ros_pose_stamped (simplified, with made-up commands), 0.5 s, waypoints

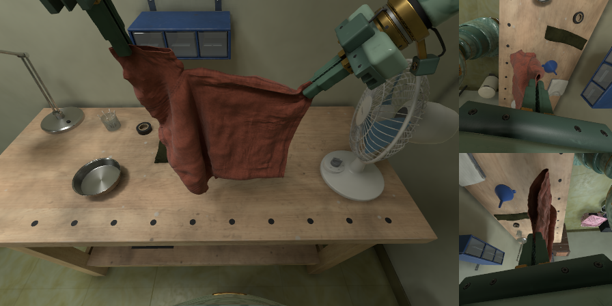R 437 -146 1284, 15 57 -81, -98 0 -18, 3. L 437 162 1359, 20 -10 -97, 98 0 20, 3. Base. Head 0 50. Camera 117 0 1488, 64 0 -77, 0 -100 0
right_pose: {position: {x: 0.4370, y: -0.1458, z: 1.2836}, orientation: {x: -0.690, y: 0.655, z: 0.149, w: 0.269}}
right_gripper: {position: 0.0029}
left_pose: {position: {x: 0.4375, y: 0.1621, z: 1.3585}, orientation: {x: 0.705, y: 0.700, z: 0.035, w: 0.106}}
left_gripper: {position: 0.0031}
base: {forward: 0.0000, left: 0.0000, turn_left: 0.000}
head: {pan: 0.001, tilt: 0.873}

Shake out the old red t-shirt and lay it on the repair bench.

right_pose: {position: {x: 0.4289, y: -0.1466, z: 1.2869}, orientation: {x: -0.690, y: 0.655, z: 0.147, w: 0.270}}
right_gripper: {position: 0.0051}
left_pose: {position: {x: 0.4281, y: 0.1618, z: 1.3625}, orientation: {x: 0.705, y: 0.700, z: 0.037, w: 0.108}}
left_gripper: {position: 0.0059}
base: {forward: -0.0002, left: 0.0000, turn_left: 0.000}
